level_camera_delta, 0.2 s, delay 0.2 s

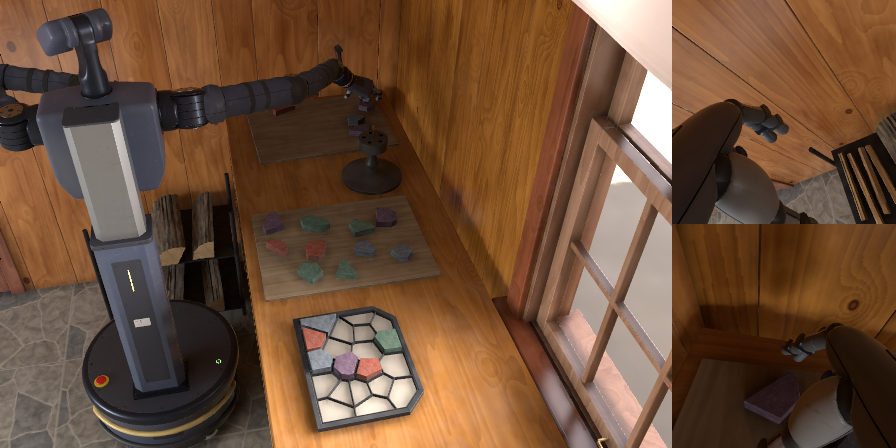R 92 1261 2218, 0 88 48, 100 0 1, 96, tips 15 -10 124, 24 102 125, 6 104 125, -10 40 66, -21 39 59. L -780 1198 1926, 0 100 0, 35 0 -94, 85, tips 15 3 125, 24 -97 125, 6 -97 126, -10 -40 66, -21 -39 59. Base. Camera 2143, 0 64 76, 100 0 0

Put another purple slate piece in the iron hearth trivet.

R502520501500500500500t500500500i500502500m500500500r500500500l500500500 L500500500500500500501t500500500i500500500m500500500r500500500l501500499
